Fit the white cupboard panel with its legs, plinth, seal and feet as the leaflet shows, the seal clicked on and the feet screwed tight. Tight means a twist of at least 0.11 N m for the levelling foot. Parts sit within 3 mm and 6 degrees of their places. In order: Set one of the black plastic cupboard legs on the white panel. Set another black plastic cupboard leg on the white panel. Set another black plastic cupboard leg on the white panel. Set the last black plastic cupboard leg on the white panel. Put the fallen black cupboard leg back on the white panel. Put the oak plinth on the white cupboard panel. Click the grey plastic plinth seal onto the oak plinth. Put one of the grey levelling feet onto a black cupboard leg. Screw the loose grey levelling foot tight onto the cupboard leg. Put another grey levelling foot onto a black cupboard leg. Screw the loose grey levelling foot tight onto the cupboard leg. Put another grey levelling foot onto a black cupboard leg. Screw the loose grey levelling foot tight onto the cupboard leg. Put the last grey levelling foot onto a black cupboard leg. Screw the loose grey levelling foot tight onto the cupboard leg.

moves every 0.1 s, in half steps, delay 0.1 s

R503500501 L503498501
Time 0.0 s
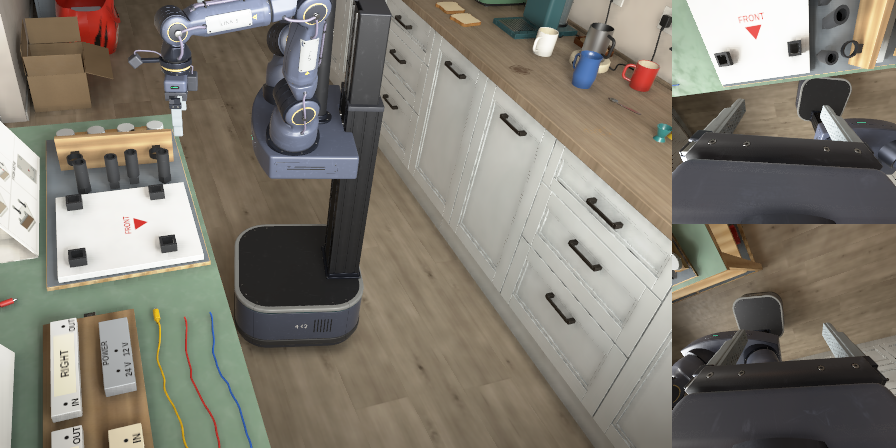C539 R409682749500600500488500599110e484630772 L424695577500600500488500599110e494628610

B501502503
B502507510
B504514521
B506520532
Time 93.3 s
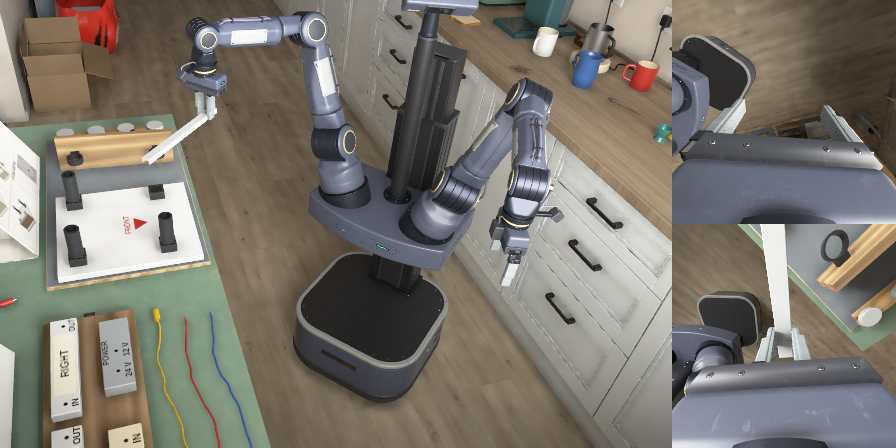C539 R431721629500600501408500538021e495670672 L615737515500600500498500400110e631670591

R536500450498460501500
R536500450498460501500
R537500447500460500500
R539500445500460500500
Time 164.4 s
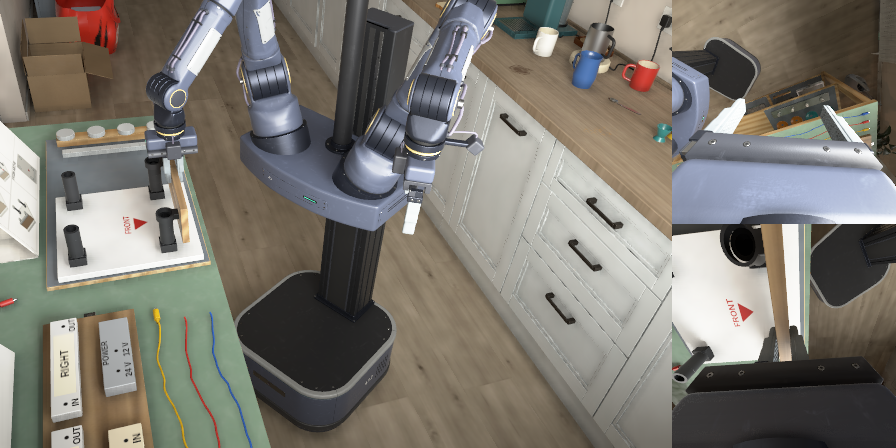C539 R422725559500600501594500533016e459610599 L548675479500600500487500401110e573608553

hold
R499498503
R501506502
R501508502
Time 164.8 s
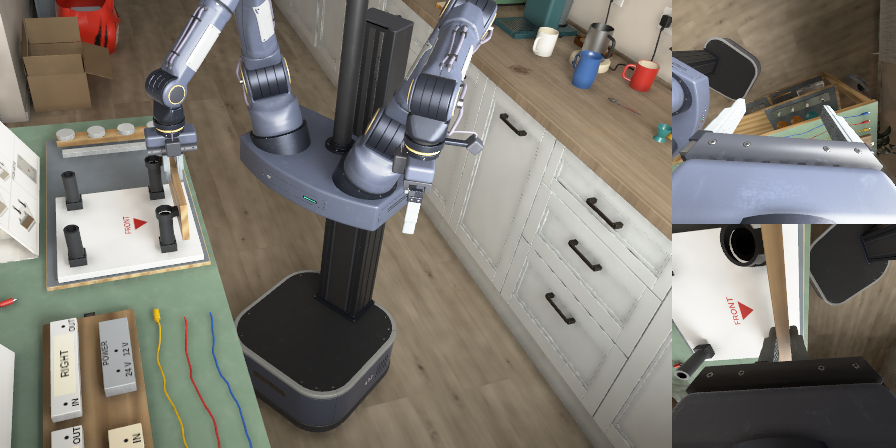C539 R422723559501600499594500533016e458609601 L548675479500600500487500401110e573608553

R501506502
hold
hold
hold
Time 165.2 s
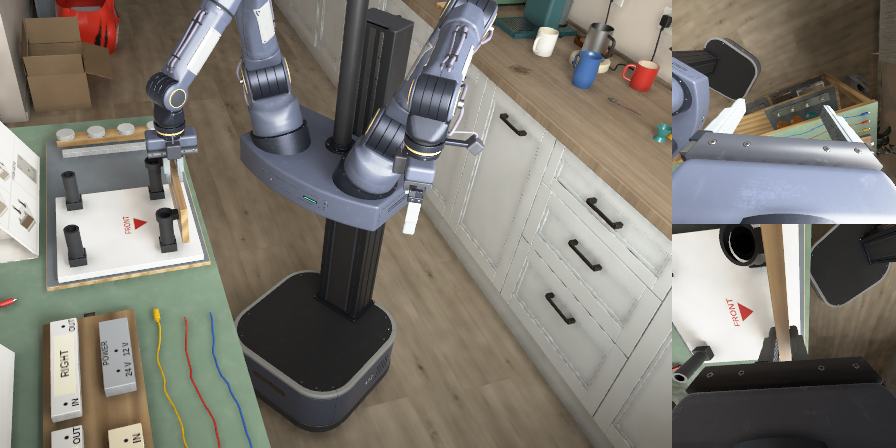C539 R422725559500600500594500533016e459610599 L548675479500600500487500401110e573608553

hold
R499500503
R498500501
R500500500
R502500499
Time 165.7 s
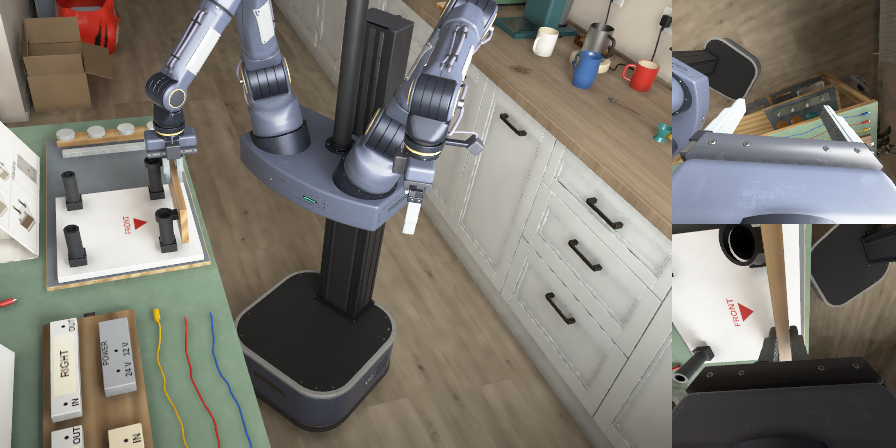C539 R422725558500600500594500533016e459610599 L548675479500600500487500401110e573608553

R504498501
R503498503
R502498506
R500500506
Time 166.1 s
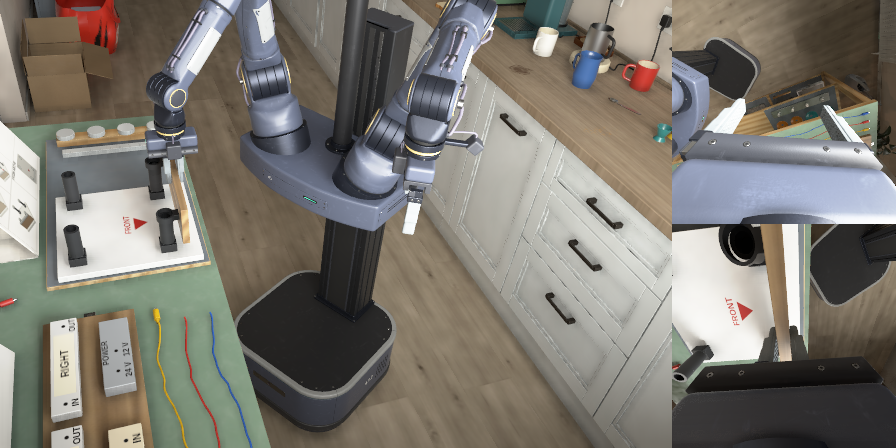C539 R423725558500600500594500533016e459610599 L548675479500600500487500401110e573608553

hold
R497500505
R497500503
R496500501
